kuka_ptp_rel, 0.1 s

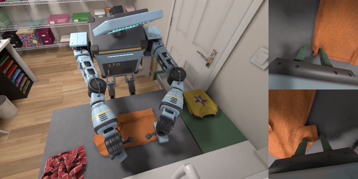R joints 107 -9 -107 7 -74 80 -106, 672 -111 777, -4 1 -100, 85 52 -3, 44. L joints 106 15 -92 54 86 -82 -51, 627 141 776, -7 -1 -100, -100 1 7, 42. Torso joints 386. Base. Camera 900 -72 1553, -67 15 -73, 22 98 0

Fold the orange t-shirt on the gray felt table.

R: PTP_REL {A1 -0.15, A2 -0.47, A3 0.03, A4 -0.91, A5 0.01, A6 0.13, A7 -0.41}
